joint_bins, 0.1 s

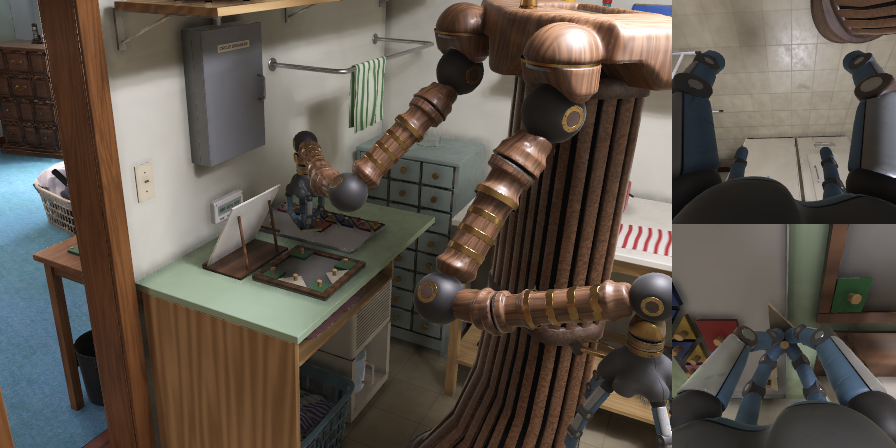R joints -16 47 95 106 -47 -97 -91, 447 -605 78, 1 -1 -100, 100 4 1, 9, tips 0 -14 179, 14 0 179, 0 15 179, -14 0 179. L joints 10 38 103 130 -41 -113 -45, 80 622 137, 0 0 -100, 0 -100 0, 195, tips 0 110 179, 110 0 179, 0 -110 179, -110 0 179. Torso joints 564. Base. Camera 823 1430 959, -21 -89 -39, -97 23 1

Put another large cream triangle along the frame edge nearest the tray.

110 128 138 139 129 127 131 0 128 128 128 128 128 128 128 128 128 128 128 128 128 128 128 128 128 128 128 255 128 128 128 128 128 128 128 128 128 128 128 128 129 128 128 128
